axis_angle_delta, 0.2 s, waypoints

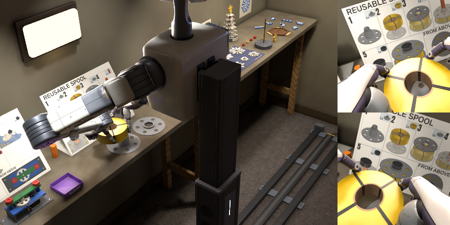R 409 17 108, 3 37 -93, 100 -7 0, 96, tips 15 -15 122, 24 104 124, 6 106 125, -10 40 66, -22 39 60. L 406 124 109, 3 -38 -93, -100 -9 1, 96, tips 15 14 122, 24 -106 124, 6 -106 125, -10 -40 66, -21 -39 59. Base. Camera -823 1100 1199, 55 -64 -54, -77 -63 -4

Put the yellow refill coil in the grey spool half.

right position: -0.1 -3.9 0.2; rotation: 0.43 0.16 0.89 0.4; gripper: 9.0; thumb: 0.8 0.9 0.2; index: 0.2 -1.4 0.4; middle: -0.1 0.0 0.0; ring: 0.0 0.0 0.0; little: 0.0 0.0 0.0
left position: 0.0 -4.9 0.2; rotation: -0.20 -0.86 -0.47 0.3; gripper: 9.0; thumb: 0.7 -0.9 0.3; index: 0.2 1.0 0.3; middle: 0.0 0.0 0.0; ring: 0.0 0.0 0.0; little: 0.0 0.0 0.0
base: 0.0 0.0 0.0
